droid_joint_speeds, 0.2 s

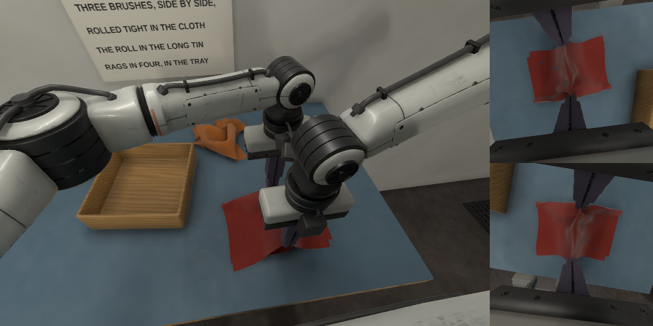R joints 112 35 -120 135 91 -66 96, 294 -129 87, 0 0 -100, 0 -100 0, 2. L joints 85 -12 -91 65 86 -88 -103, 434 -131 87, 0 0 -100, 0 100 0, 2. Torso joints 375. Base. Head -10 50. Camera 146 -14 520, 63 -11 -76, -18 -98 0

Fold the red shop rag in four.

[-0.14, -0.03, -0.10, -0.04, -0.21, 0.06, 0.09, 0.98, -0.10, -0.04, -0.06, -0.07, -0.07, 0.07, -0.06, 0.98, 0.000, 0.000, 0.000, 0.00, 0.00, 0.00]
